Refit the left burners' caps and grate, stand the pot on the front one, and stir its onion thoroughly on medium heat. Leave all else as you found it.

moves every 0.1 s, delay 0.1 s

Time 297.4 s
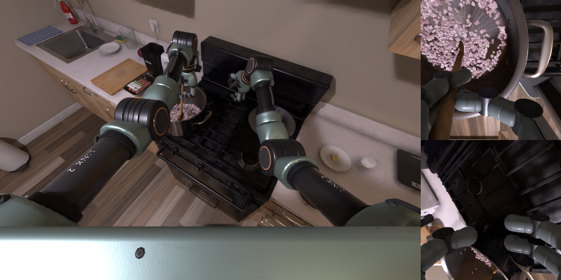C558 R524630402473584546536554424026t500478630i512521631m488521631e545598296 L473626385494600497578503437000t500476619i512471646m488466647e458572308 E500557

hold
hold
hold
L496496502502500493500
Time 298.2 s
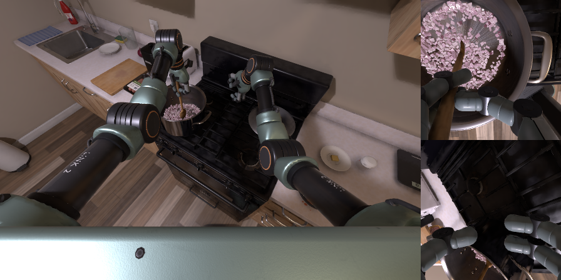C558 R524630402473584546536554424026t500478630i512521631m488521631e545598296 L466625391515599504578491438000t500477619i512471646m488466647e448576309 E500557

L468499509505496495500
L479501501503495503500
L488502494501494509500
L499503487497495513500
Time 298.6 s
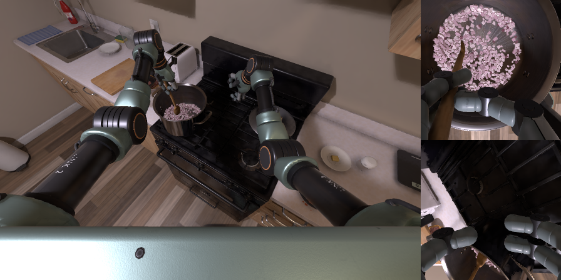C558 R524630402473584546536554424026t500478630i512521631m488521631e546598296 L456625393514599509582493443000t500476619i512472646m488466647e444579308 E500557

L507504483495495515500
L513504479493496515500
L519504477492496514500
L523503476491497511500
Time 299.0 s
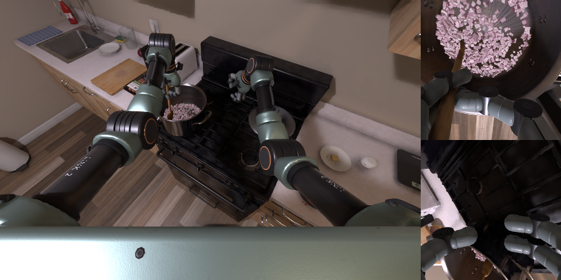C558 R524630402473584546536554424026t500478630i512521631m488521631e545598296 L459627386494600500585505448000t500477619i512472646m488466647e452580307 E500557

L525502477491498507500
L525499480492499503500
L526497483493499499500
L525494486494499496500
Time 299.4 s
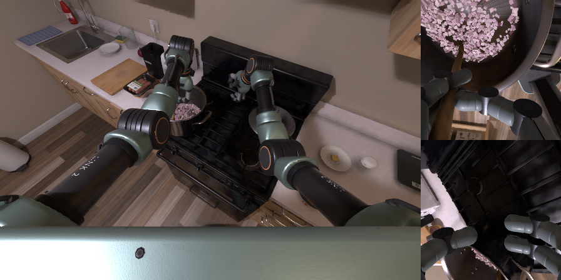C558 R524630402473584546536554424026t500478630i512521631m488521631e545598296 L470628378488599489586505449000t500476619i512471646m488466647e459577306 E500557

L522492491495500492500
L519490496497500489500
L515490500499500487500
L509491505502499485500
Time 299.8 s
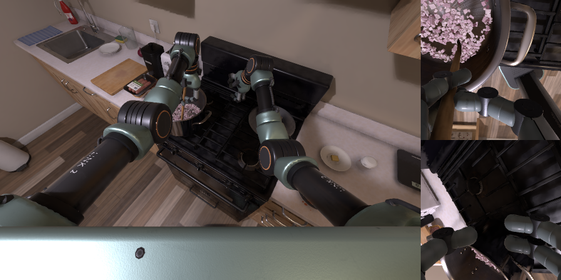C558 R524630402473584546536554424026t500478630i512521631m488521631e545598296 L478625377498599484586493450000t500476619i512471646m488466647e459573308 E500557

L502492509504499484500
L494494513506500483500
L489496515508500484500
L483499518509500486500m500504499
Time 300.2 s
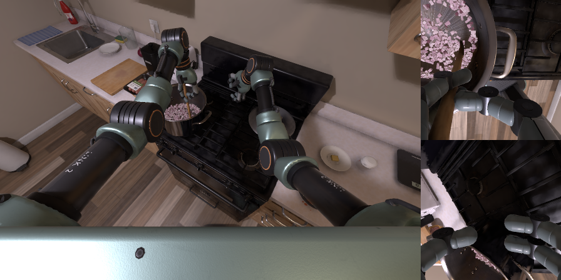C558 R524630402473584546536554424026t500478630i512521631m488521631e545598296 L479623382520597490583478449000t500477619i512471646m488467647e454574309 E500557

L480501518509500488500
L477502519509500491500
L476503517509499495500
L476502515509499499500
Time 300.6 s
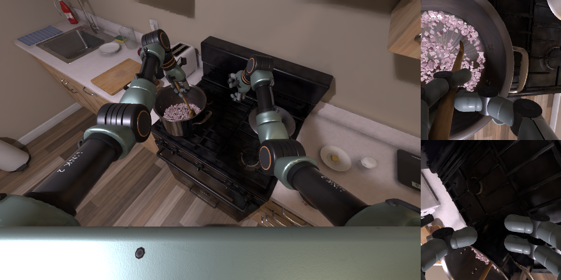C558 R524630402473584546536554424026t500478630i512521631m488521631e546598296 L471624391535594502579472446000t500476619i512471646m488467647e446576309 E500557

L477502512508499502500
L478501508506499505500
L479501504505499508500
L481501500503498510500
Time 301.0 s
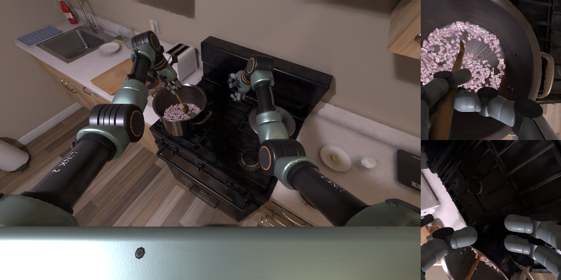C558 R524630402473584546536554424026t500478630i512521631m488521631e546598296 L461625396531594511581480445000t500476619i512471646m488467647e441577309 E500557

L484501496501498512500
L489501492499498514500
L494501489498499515500
L500504484496498516500
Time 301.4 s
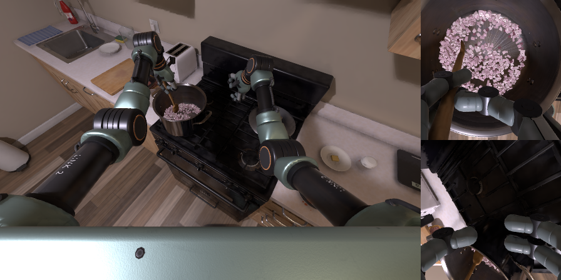C558 R524630402473584546536554424026t500478630i512521631m488521631e546598296 L455626395514598513584495446000t500477619i512472646m488467646e442579308 E500557

L506504481494498517500
L513504478492498516500
L519503477491498513500
L522502476491498509500
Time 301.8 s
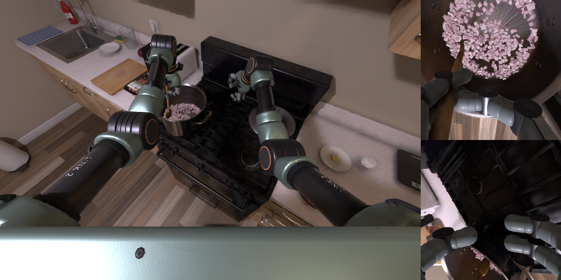C558 R524630402473584546536554424026t500478630i512521631m488521631e546598296 L458628388493600504585509448000t500476619i512471646m488467646e450581307 E500557

L522500477491498506500
L523497479491499502500
L523495481492499499500
L523494484493499496500
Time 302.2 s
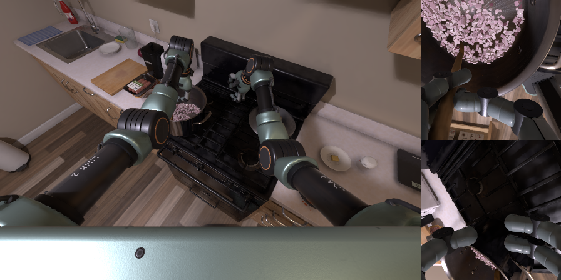C558 R524630402473584546536554424026t500478630i512521631m488521631e545598296 L467628380486599492586508449000t500476619i512471646m488467646e457578306 E500557

L523493486494499494500
L521492491496499492500
L520492494497499490500
L518491498499500488500
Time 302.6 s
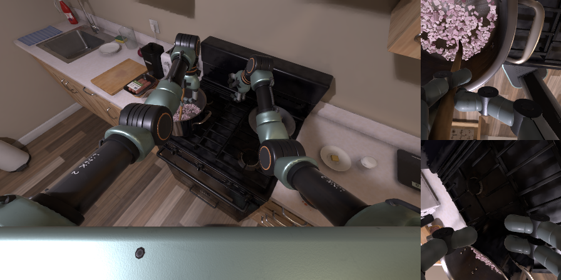C558 R524630402473584546536554424026t500478630i512521631m488521631e545598296 L477625376497599484586495450000t500477619i512471646m488467646e460573307 E500557

L514492500500500487500
L509492504502500485500
L505493508503499485500
L500496512505499485500
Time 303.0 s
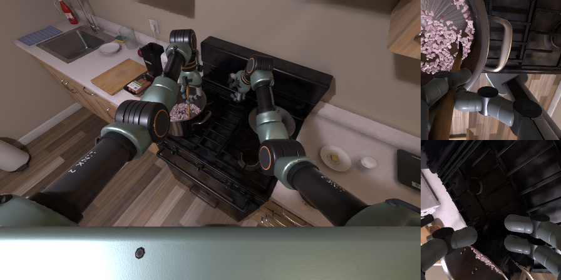C558 R524630402473584546536554424026t500478630i512521631m488521631e545598296 L483623378516598486584479450000t500476619i512471646m488467646e457573308 E500557

L496497514507500485500
L491499516509500486500
L487501517509499487500
L484503518510499490500
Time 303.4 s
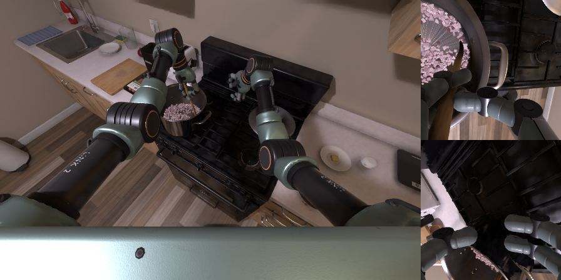C558 R524630402473584546536554424026t500478630i512521631m488521631e545598296 L481623385532595494580470448000t500476619i512471646m488467646e452575309 E500557

L482504519510499492500
L481504518509499496500
L479503516509499498500
L479502515509499501500
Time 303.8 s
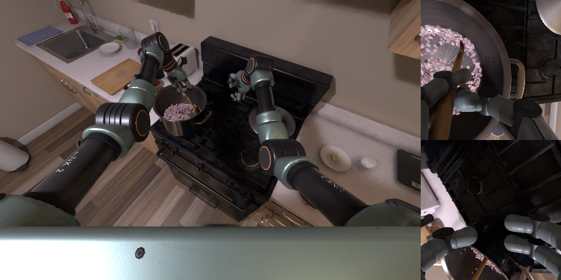C558 R524630402473584546536554424026t500478630i512521631m488521631e546598296 L474625394541591506577469445000t500476619i512471646m488467646e445576309 E500557

L478503512508499503500
L479501509506499506500
L478501505505498508500
L480499502504498509500
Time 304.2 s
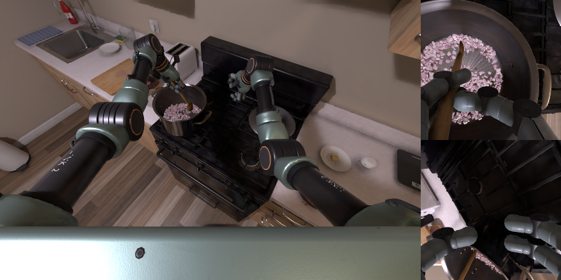C558 R524630402473584546536554424026t500478630i512521631m488521631e546598296 L464626400535592517580480443000t500476619i512471646m488467646e441576310 E500557

L482500497502498510500
L485500494500498512500
L488501491499498514500
L492500488497498515500
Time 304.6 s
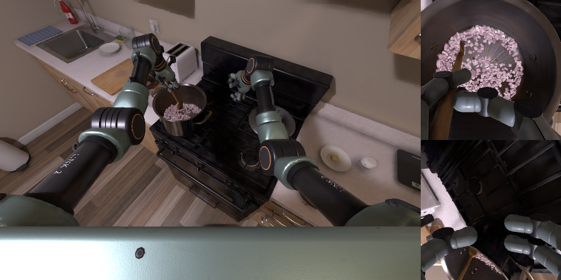C558 R524630402473584546536554424026t500478630i512521631m488521631e546598296 L457627399519596519584494445000t500476618i512471646m488467646e442579308 E500557

L496501484495498515500
L501501482494498515500
L504502481493498514500
L504500486
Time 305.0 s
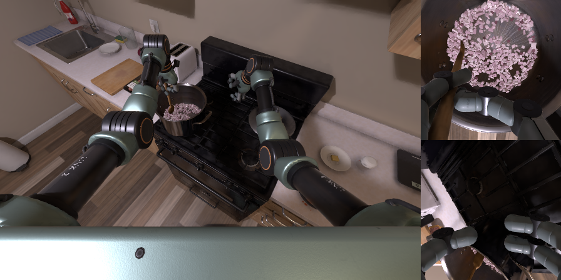C558 R524630402473584546536554424026t500478630i512521631m488521631e546598296 L456628393499599511585507448000t500477619i512471646m488467646e448581307 E500557

L502499493498499503500
L499499497
hold
hold
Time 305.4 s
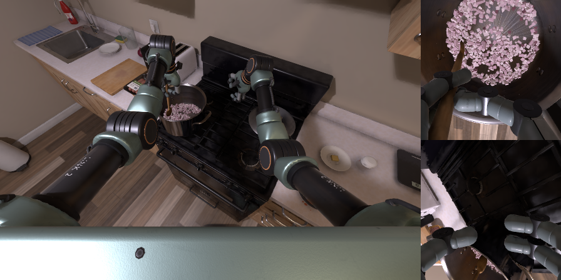C558 R524630402473584546536554424026t500478630i512521631m488521631e545598296 L456628392496599509585508448000t500476619i512471646m488467646e449581307 E500557

hold
hold
L499499498
hold
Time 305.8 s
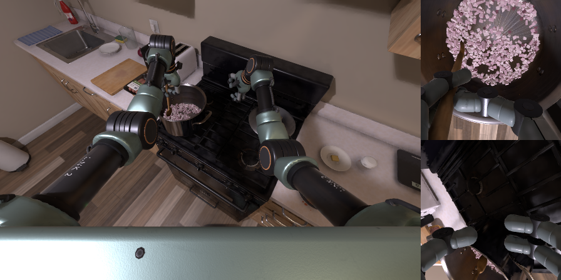C558 R524630402473584546536554424026t500478630i512521631m488521631e545598296 L456628392496600509585508448000t500476618i512471646m488467646e449581307 E500557

hold
hold
hold
hold
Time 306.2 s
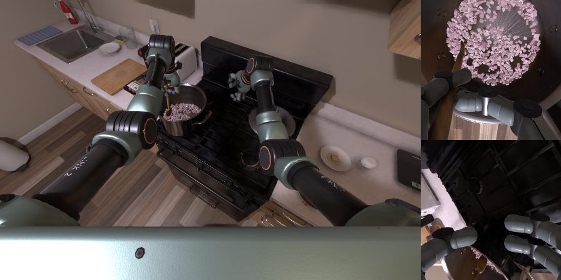C558 R524630402473584546536554424026t500478630i512521631m488521631e546598296 L456628392496600509585508448000t500477619i512471646m488467646e449581307 E500557

hold
hold
hold
hold
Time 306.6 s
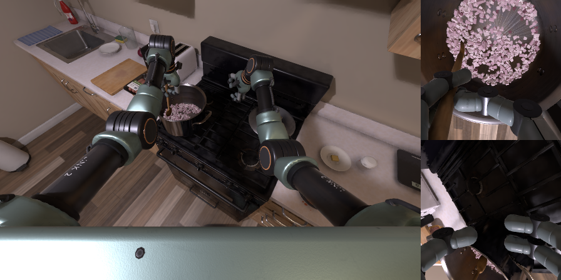C558 R524630402473584546536554424026t500478630i512521631m488521631e545598296 L456628392496600509585508448000t500476619i512471646m488467646e449581307 E500557

hold
hold
hold
hold
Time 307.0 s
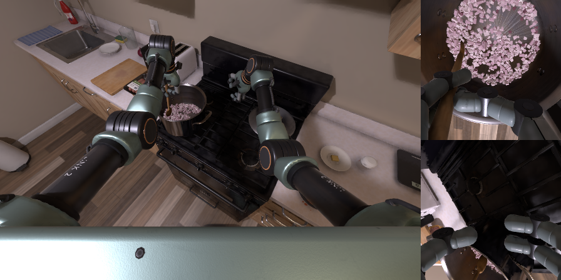C558 R524630402473584546536554424026t500478630i512521631m488521631e546598296 L456628392496600509585508448000t500476618i512471646m488467646e449581307 E500557

hold
hold
hold
hold
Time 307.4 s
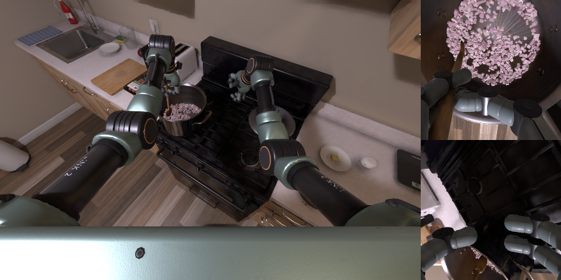C558 R524630402473584546536554424026t500478630i512521631m488521631e546598296 L456628392496600509585508448000t500477619i512471646m488467646e449581307 E500557

hold
hold
hold
L506499489497500505500
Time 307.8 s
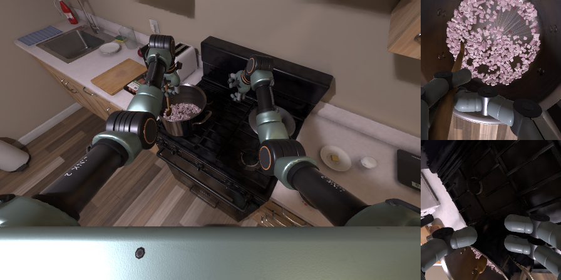C558 R524630402473584546536554424026t500478630i512521631m488521631e546598296 L456628392496600509585508448000t500476619i512471646m488467646e449581307 E500557

L512500481493499509500
L518501476491498509500
L520500476491498506500
L522499478491499503500
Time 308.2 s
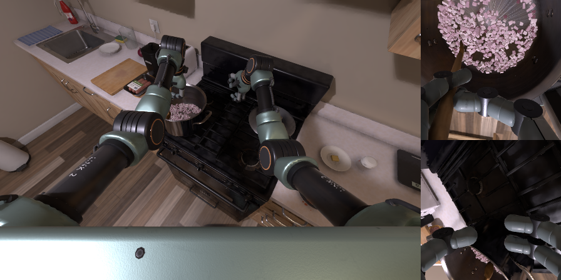C558 R524630402473584546536554424026t500478630i512521631m488521631e546598296 L461629385487599500585511449000t500476618i512471646m488467646e454580306 E500557

L522497480492499501500
L522495483493499499500
L523495485494499496500
L522493489495500494500
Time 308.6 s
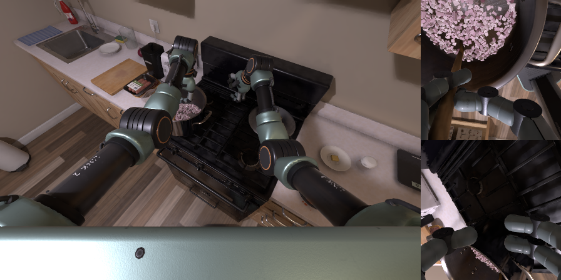C558 R524630402473584546536554424026t500478630i512521631m488521631e545598296 L471628377487598488586505449000t500476619i512471646m488467646e460576306 E500557

L522492491496500492500
L520491495498500490500
L516491499499499488500
L511492503501499486500
